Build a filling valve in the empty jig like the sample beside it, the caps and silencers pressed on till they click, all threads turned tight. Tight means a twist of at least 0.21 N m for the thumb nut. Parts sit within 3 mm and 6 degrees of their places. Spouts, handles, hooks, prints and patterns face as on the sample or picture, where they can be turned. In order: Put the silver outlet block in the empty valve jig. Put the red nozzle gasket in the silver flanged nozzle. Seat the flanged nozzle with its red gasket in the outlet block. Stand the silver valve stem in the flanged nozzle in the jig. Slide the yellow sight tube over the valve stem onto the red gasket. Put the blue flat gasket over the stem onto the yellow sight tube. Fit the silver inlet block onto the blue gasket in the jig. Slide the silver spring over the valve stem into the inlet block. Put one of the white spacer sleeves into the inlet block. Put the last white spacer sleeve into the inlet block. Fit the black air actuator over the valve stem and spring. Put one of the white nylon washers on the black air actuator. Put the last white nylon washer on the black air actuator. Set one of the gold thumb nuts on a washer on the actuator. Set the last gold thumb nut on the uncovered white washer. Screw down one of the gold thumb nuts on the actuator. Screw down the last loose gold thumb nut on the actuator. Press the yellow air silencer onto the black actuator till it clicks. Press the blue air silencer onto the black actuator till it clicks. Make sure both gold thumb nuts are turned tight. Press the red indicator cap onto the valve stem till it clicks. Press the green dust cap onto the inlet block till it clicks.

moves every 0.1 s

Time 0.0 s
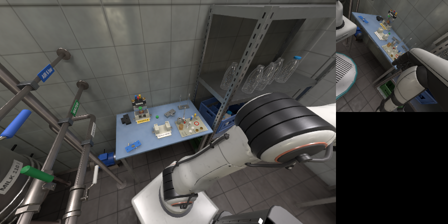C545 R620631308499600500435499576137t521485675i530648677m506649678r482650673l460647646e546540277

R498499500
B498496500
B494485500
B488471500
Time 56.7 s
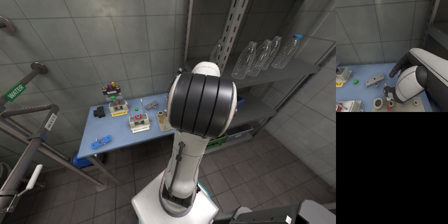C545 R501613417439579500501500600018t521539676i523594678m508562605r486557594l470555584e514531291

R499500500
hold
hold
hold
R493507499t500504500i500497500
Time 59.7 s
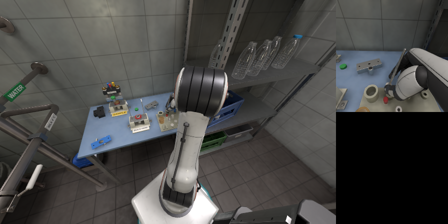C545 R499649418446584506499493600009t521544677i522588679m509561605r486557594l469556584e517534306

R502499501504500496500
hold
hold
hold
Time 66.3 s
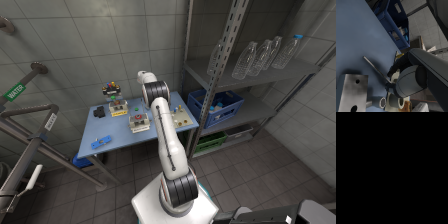C545 R491658423506590457599500513003t522552677i530590678m501562605r484557594l469556585e487566348

Rt500504500i499503500
Rt500505500
hold
Rt500504500i499503501
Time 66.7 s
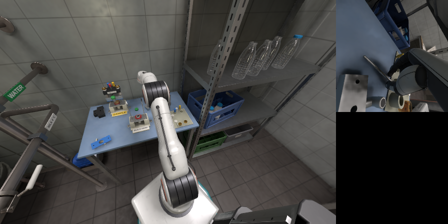C545 R491658423506590457599500513000t522557677i530593678m501562605r484557594l469556585e487566348

Rt500501499i499505500
Rt500505498i500500499m500500497r500500497l501500498
Rt500508497i500494498m500499495r500500496l501501496
Rm500499495r500500496
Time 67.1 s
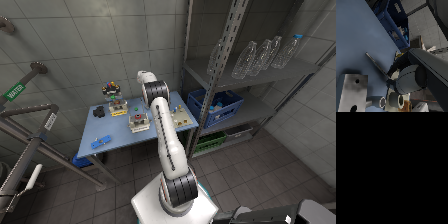C545 R491658423506590457599500513000t522563675i531592676m501561601r484557591l469556582e487566348

Rm500499495r500501496l501501496
Ri498498500m501499495r500501496l501501497
Ri497498500m503500495r500501496l501501497
Ri497498500m503500495r501501496l501501497
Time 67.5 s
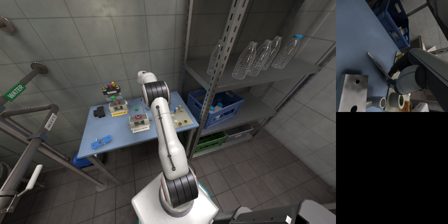C545 R491658423506590457599500513000t522564674i528591677m504561595r485558586l469558577e487566348

Ri497498499m503500496r501501496l500501497
Rm502501496r500501496l500501497
Ri498498499m502501497r500501496l500501497
Rm502502498r500501497
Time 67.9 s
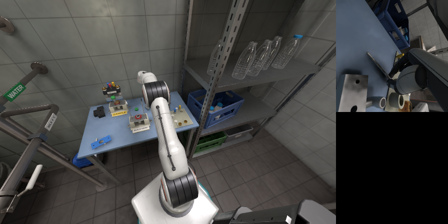C545 R491658423506590457599500513000t521564674i525590676m507562590r485559581l468559573e487566348

Ri499498500m502502498r500502498l501500498
Rt499502499
Ri499498500
R501499499t499503499i499497499
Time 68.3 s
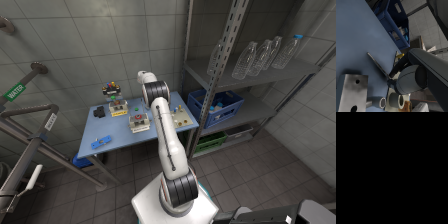C545 R492658423506590457599500513000t520564674i524590677m508564589r486561580l469559572e487566348

R502499499
R503499500m501500500
R504499500t499503499
R504499500
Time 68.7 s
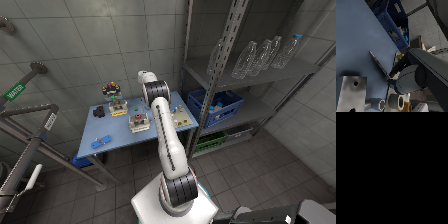C545 R493658423506590457599500513000t520564674i523590676m509564589r486561580l469559572e488566348

R503499499
R503499499t498502499
R503499499
hold
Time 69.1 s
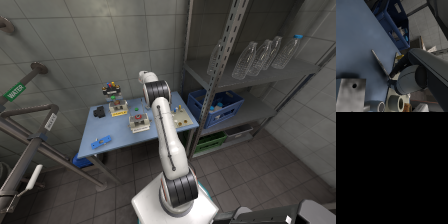C545 R494658423506590457599500513000t519564674i523590676m509564589r486561580l469559572e488566348

R501499499t499503499
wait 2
Rt499502500i500498500
Rt500501500i500499500
Rt500499500i500501500
Rt500498500i500502500
Rt500498500i500503500
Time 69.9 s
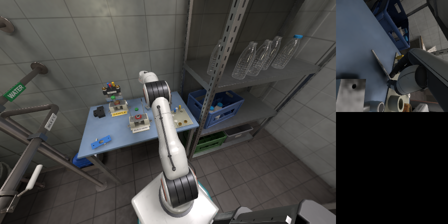C545 R494658423506590457599500513000t520562675i523591676m509564589r486561580l469559572e489566348

Ri500502500
Rt500499500i500499500
Ri500497500
Ri500496500
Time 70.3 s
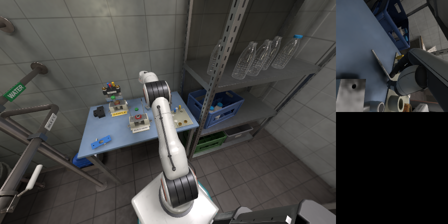C545 R494658423506590457599500513000t520561675i523591677m509564589r486561580l469559572e489566348

R500498499t501492501i500499501m500498507r500498506l500499502
Rt501488501i499500501m500499508r501498506l499499502
R500497499t501487501m500499507r501498506l500497507
Rt501491500i499500500m500500507r500499506l501498506
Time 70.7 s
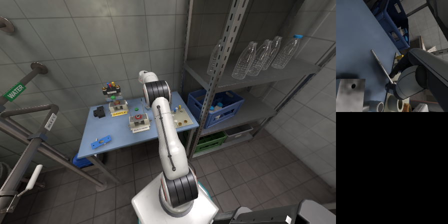C545 R494657423506590457599500513008t521548676i522591678m509562597r487558587l468557577e489566348

Rt500494500i499499500m500500507r499499506l501500505
Rm499500506r499499504l501501504
Rr500500503l501500502
Rt501499501m500500502r500500502l501500502
Rl500499502
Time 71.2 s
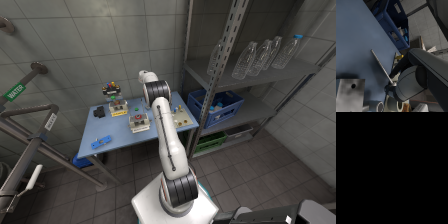C545 R494657423506590457599500513012t521543676i522590678m509561604r486557593l470557582e489566348

Rr500500501
Rm500500501l500499501
Rl501499501
R502499500501503500500
R505500502501509500500
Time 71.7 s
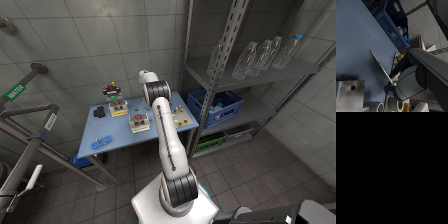C545 R494657424504590458600500510012t521543677i522590678m509561605r486557594l470555584e489566348

R508501503500514500500
R508503502499515500500
R506502501500513500500i501500500m499501500
R503501500500507501500
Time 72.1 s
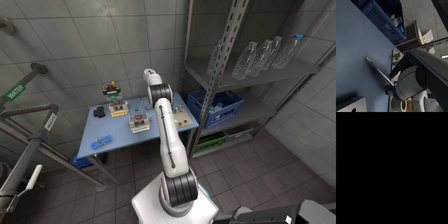C545 R497658425496590458599500489012t521543677i522590678m509562605r486557594l470555584e491572353

hold
hold
Rt500502500
Rt500506500i500497500
hold
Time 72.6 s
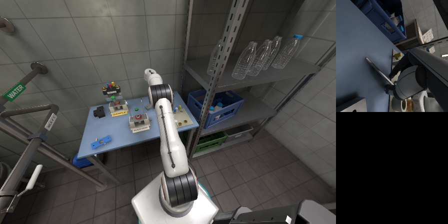C545 R496658425495590457599500489008t522547677i523589678m509562605r486557594l470555584e491573354

Rt500505500i500496500
Rt500505500i500496500
Rt500505500i500496500
Rt499505500i500496500
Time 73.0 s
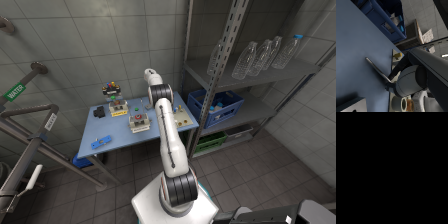C545 R496658425495590457599500489000t522553677i523584678m508562605r486557594l470555584e491573354

Rt500505499i500496500
Rt500500499i500496500
Ri500498500
Rt500504499i500497499r500500499
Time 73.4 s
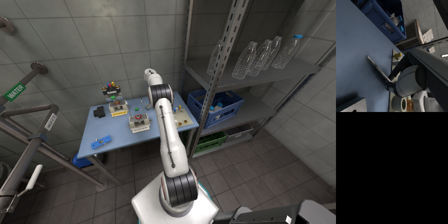C545 R497658425495590457599500489000t522553676i523581678m508562605r486557594l470555584e491573354

Rt500509498i500495498m500500496r500500496l500501497
Rt501512497i501492497l501501496
Rt501510497m500500495r500500496l501501496
Rm500500496r500500496l501501496
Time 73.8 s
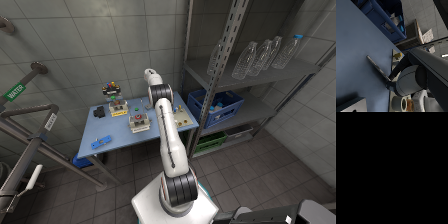C545 R496658425495590457599500489000t522556676i523580678m509563600r486557589l470556580e491573354

Rm500500496r500500496
Rm500500496r500501496l500501497
Rm500500496r500501496l500501497
R500498499m500500496r500501496l500501497
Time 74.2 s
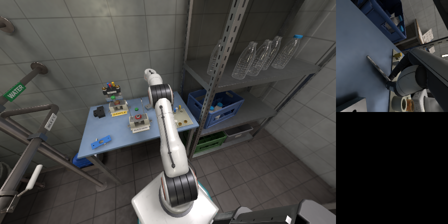C545 R496658425495590457599500489000t522556676i523580678m509563595r486558584l470558576e491573354

R501496499m500500496r500501496l500501497
R501494499m500500496l500501497
R500492499m500501496r499502498l500501498
R500486498
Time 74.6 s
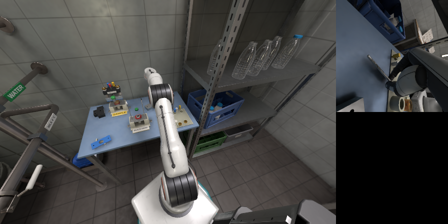C545 R497656425495590457599500489000t522556676i523580678m509564590r486559580l469559572e492572354

R499479498500499501500
R496471495503495504500i501492497m500500499r500502499
R492466491505491508500
R489462488507488513500
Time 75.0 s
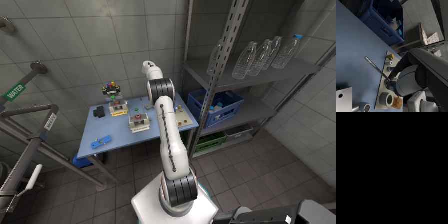C545 R494643423491592461600510499000t521556676i523581678m509564590r486561579l469559572e493563347

R487462487509486515500
R486461485511484517500
R484461484511482519500
R485461484512482519500
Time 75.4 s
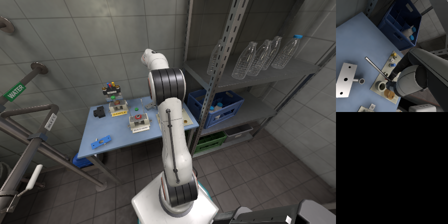C545 R486627418474592471590534527000t521556676i523581678m509564589r486561579l469559572e499543326

R485464485512482519500
R485465484512482520500
R485467485511482520500
R485469485511482519500
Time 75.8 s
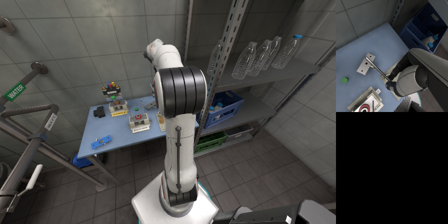C545 R478613412455586476566550556000t521556676i523581678m509564589r486561579l469559572e506533304

R485471485512481520500
R485472486512481520500
R485473487511482520500
R484475487511482520500
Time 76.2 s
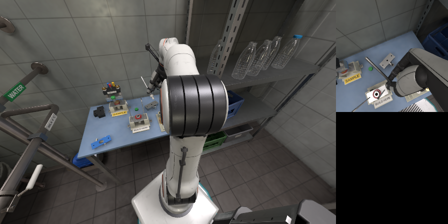C545 R470600406438574475531552580000t521556676i523581678m509564589r486561579l469559572e509531290

R484477487511482520500
R484478487511482520500
R484480487511482521500
R483483488511481521500
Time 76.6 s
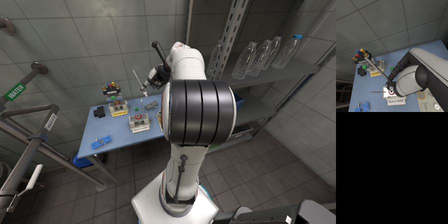C545 R461590399426559468493541591000t521556676i523581678m509564589r486561579l469559572e510530286

R483486489511481521500
R483489488510481520500
R483493489510482519500
R485498490509484518500
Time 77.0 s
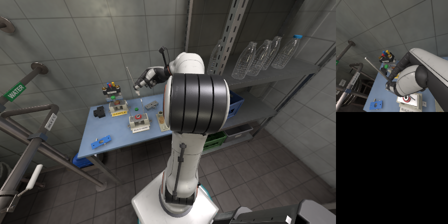C545 R453585394423545455459518589000t521556676i523581678m509564589r486561579l469559572e511531292

R487504492507487516500
R489510494506489513500
R491518495505491510500
R494522496503493507500
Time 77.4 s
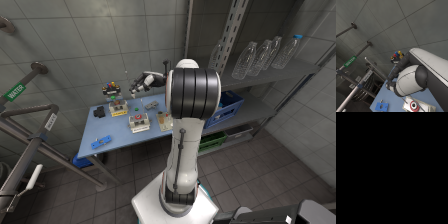C545 R449591391423536447444502583000t521556676i523581678m509564589r486561579l469559572e512533301

R497520497501496504500
R500513498500499502500
R501505499
hold
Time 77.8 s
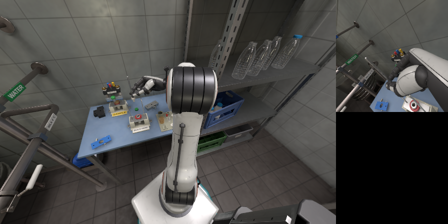C545 R449596390424534445442500581000t521556676i523581678m509564589r486561579l469559572e512534306

hold
R500499499
R500500499499500500500
R500503499498501499500
R500508499498502499500
R500514499
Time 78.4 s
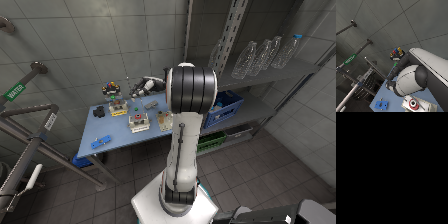C545 R449597390423534446443503582000t521556676i523581678m509564589r486561579l469559572e512534306

R501520499
R501523500
R500524499
R500523499
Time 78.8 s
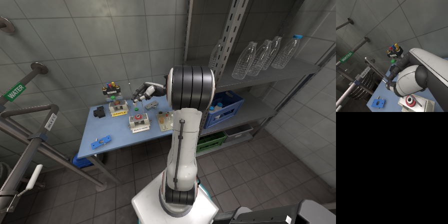C545 R449607390423534446443503582000t521556676i523581678m509564589r486561579l469559572e512535311

R500523499
R500524499
R500523499
R501522500
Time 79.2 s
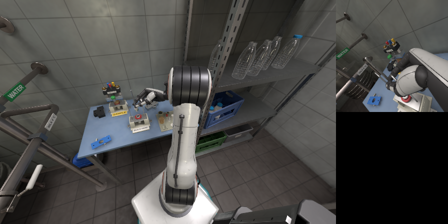C545 R449618390423534446443503582000t521556676i523581678m509564589r486561579l469559572e513538316

R501521500
R500518499
R500512498
R500504499
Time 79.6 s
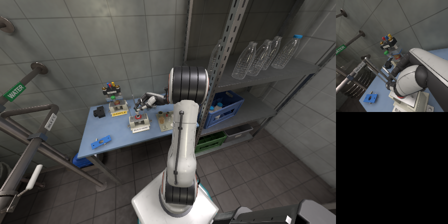C545 R449626390423534446443503582000t521556676i523581678m509564589r486561579l469559572e513540321

hold
hold
hold
R500500499
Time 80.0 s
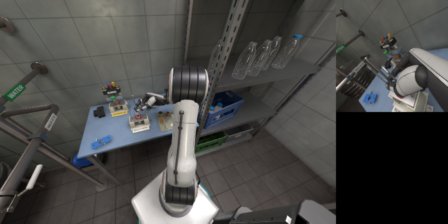C545 R449626390423534446443503582000t521556676i523581678m509564589r486561579l469559572e513540321

R500502499
R500504499
R500505499
R501505499
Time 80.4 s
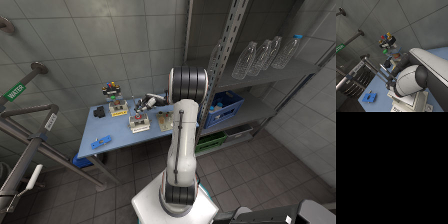C545 R449628390423534446443503582000t521556676i523581678m509564589r486561579l469559572e513540322

R501504499
R500504499
R500504499
R500505499
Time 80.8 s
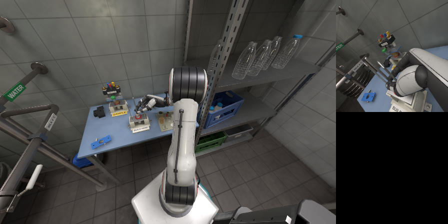C545 R449630390423534446443503582000t521556676i523581678m509564589r486561579l469559572e513541323

R500505499
R500505499
R500504499
R501503499
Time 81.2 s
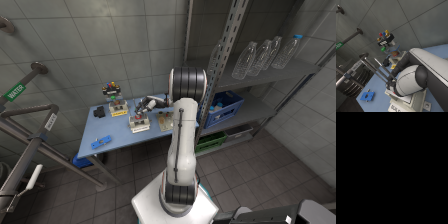C545 R449633390423534446443503582000t521556676i523581678m509564589r486561579l469559572e513542325

Rt501508498i501491497
hold
R500500499
hold
Rt501504499i501495499
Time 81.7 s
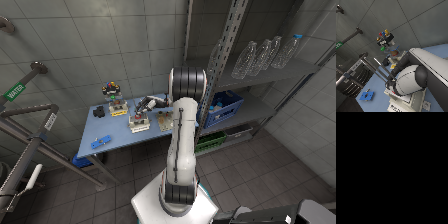C545 R449633390423534446443503582000t521556676i523581678m509564589r486561579l469559572e514542325

Rt500501500i500499500
Rt500499500i500501500
Rt500498500i500501500
Rt500498500i500502500
Rt500497500i500503500
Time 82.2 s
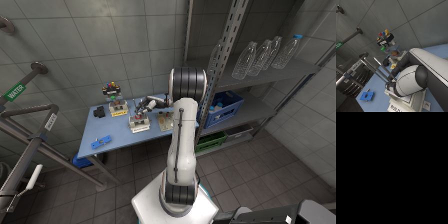C545 R449633390423534446443503582000t521554677i523582678m509564589r486561579l469559572e514542325

Rt500490500i499509500m500500503r500499502l500499502
Rt500485500i498513500m500498509r500499506l501497508
Ri498510500m500499506r500498505l501498505
Ri499504500m500499509r500497508l502497505
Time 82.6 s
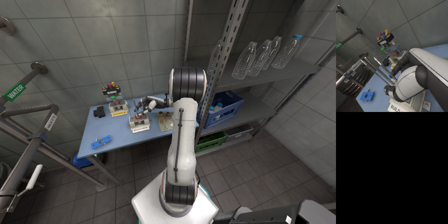C545 R449633390423534446443503582018t521540677i521595678m509563596r486560585l469557578e514542325

Rm500499507r500499505l501498504
Rm500499507r499501505
Rm500500503r500500503l500500503
Rm500500502r500500503
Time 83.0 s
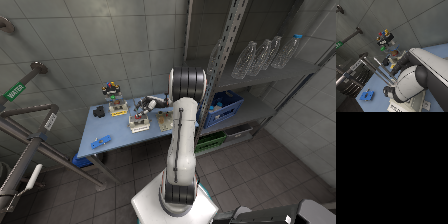C545 R449633390423534446443503582019t521538677i521596678m509561604r486559591l470555582e514542325

Rr500499502l500501502
Rr500499502
R501499498
hold
R501500498
